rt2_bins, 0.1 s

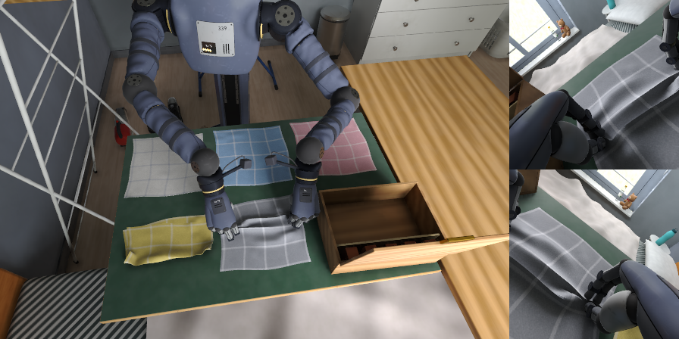R 691 123 14, 0 11 -99, 94 35 4, 1, tips 16 42 122, 24 58 124, 6 58 124, -10 43 56, -22 42 51. L 648 296 15, 5 -10 -99, -99 -11 -4, 0, tips 15 -35 125, 21 -49 125, 8 -48 125, -10 -43 56, -22 -41 51. Base. Camera 1029 220 799, -57 -5 -82, -10 100 0

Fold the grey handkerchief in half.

0 128 128 131 128 128 128 255 128 129 128 128 127 128 128 128 128 128 128 128 128 128 128 128 128 130 128 128 128 255 128 128 128 128 128 128 128 128 128 128 128 128 128 128 128 128 128 128
